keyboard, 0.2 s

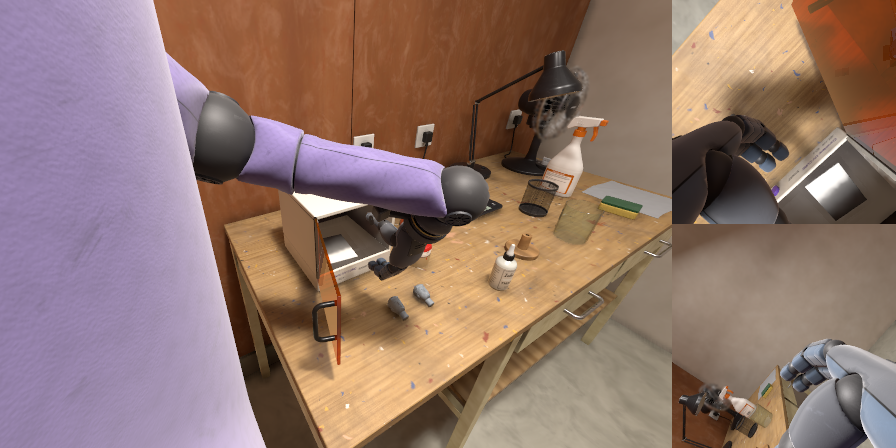R 303 162 -4, -2 0 100, 99 12 2, 83, tips 17 -11 104, 26 92 107, 7 92 107. L 71 309 432, -43 32 84, -15 -95 28, 75, tips 17 5 106, 26 -86 106, 7 -86 106. Camera 474, 0 53 85, 100 0 0

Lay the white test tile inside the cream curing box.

esc
